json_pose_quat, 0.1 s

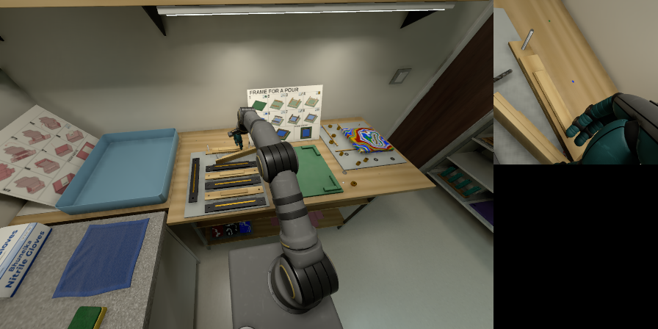R 637 91 92, -20 -6 -98, 94 26 -21, 30, tips 12 18 105, 18 61 105, 3 61 105. Base. Head -9 49. Camera 18 148 654, 65 -10 -75, -15 -99 0
{"arm": {"position": [0.637, 0.091, 0.092], "rotation": [0.061, -0.601, -0.793, 0.084], "gripper": 0.030, "thumb": [0.012, 0.018, 0.105], "index": [0.018, 0.061, 0.105], "middle": [0.003, 0.061, 0.105]}, "base": [0.000, 0.000, 0.000], "head": [-0.150, 0.850]}

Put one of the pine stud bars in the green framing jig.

{"arm": {"position": [0.641, 0.095, 0.081], "rotation": [0.064, -0.598, -0.794, 0.084], "index": [0.018, 0.060, 0.105], "middle": [0.004, 0.061, 0.105]}, "head": [-0.149, 0.848]}
